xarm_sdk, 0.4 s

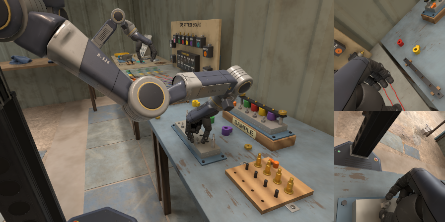R 476 -160 47, 0 0 -100, -85 53 0, 10, tips 15 29 125, 15 65 125, 6 44 74, -10 40 66, -21 39 59. L 439 347 250, 0 0 -100, -98 18 0, 39, tips 15 -20 124, 21 -75 125, 4 -74 125, -12 -75 122, -27 -77 109. Base. Camera 204 -688 425, 28 87 -41, 94 -33 -5
right.set_servo_cartesian([476.5, -159.6, 46.9, -180.0, 0.2, -122.3])
right.set_gripper_position(89)
right.move_thumb(14.7, 29.1, 124.6)
right.move_index(15.2, 64.8, 125.4)
right.move_middle(6.3, 43.5, 74.0)
right.move_ring(-9.7, 40.2, 65.9)
right.move_little(-21.4, 38.9, 59.4)
left.set_servo_cartesian([439.1, 346.9, 250.3, 180.0, 0.1, -100.3])
left.set_gripper_position(348)
left.move_thumb(14.6, -19.9, 124.4)
left.move_index(20.9, -74.5, 125.0)
left.move_middle(4.1, -74.0, 125.1)
left.move_ring(-12.4, -75.1, 121.7)
left.move_little(-27.3, -77.4, 109.4)
base.move(0.0, 0.0, 0.0)

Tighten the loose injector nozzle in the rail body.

right.set_servo_cartesian([476.4, -159.9, 46.6, -179.8, 0.2, -120.7])
right.set_gripper_position(94)
right.move_thumb(14.8, 29.3, 124.6)
right.move_index(15.1, 64.4, 125.3)
right.move_middle(6.1, 43.8, 74.0)
right.move_ring(-9.7, 40.2, 65.7)
right.move_little(-21.3, 39.0, 59.3)
left.set_servo_cartesian([438.6, 346.6, 250.7, 180.0, 0.1, -100.3])
left.move_thumb(15.0, -20.2, 124.3)
left.move_index(20.9, -74.6, 125.0)
left.move_middle(4.1, -74.2, 125.1)
left.move_little(-27.2, -77.8, 109.4)
